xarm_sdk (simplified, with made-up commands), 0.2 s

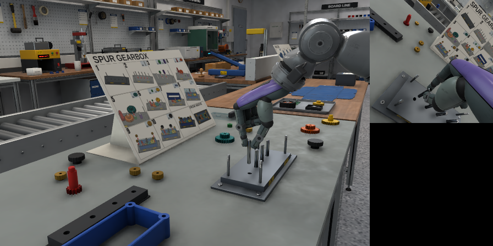R 554 338 938, 0 0 -100, 94 35 0, 0, tips 16 41 122, 16 60 122, 7 33 73, -8 29 67, -17 30 59. Base. Camera 161 812 1137, 77 -59 -25, -61 -79 -2
arm.set_servo_cartesian([553.6, 338.3, 937.6, -179.9, 0.1, 110.2])
arm.set_gripper_position(0)
arm.move_thumb(16.1, 41.5, 121.8)
arm.move_index(16.0, 60.3, 121.8)
arm.move_middle(7.2, 32.8, 73.0)
arm.move_ring(-8.1, 29.2, 66.8)
arm.move_little(-17.2, 30.5, 59.2)
base.move(0.0, 0.0, 0.0)

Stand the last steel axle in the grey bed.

arm.set_servo_cartesian([552.8, 338.3, 933.7, -179.0, -0.6, 110.2])
arm.move_thumb(16.9, 46.4, 120.9)
arm.move_index(17.0, 54.2, 120.8)
arm.move_middle(7.2, 32.9, 75.4)
arm.move_ring(-8.6, 29.4, 66.7)
arm.move_little(-16.0, 31.5, 62.2)
base.move(-0.3, 0.0, 0.0)
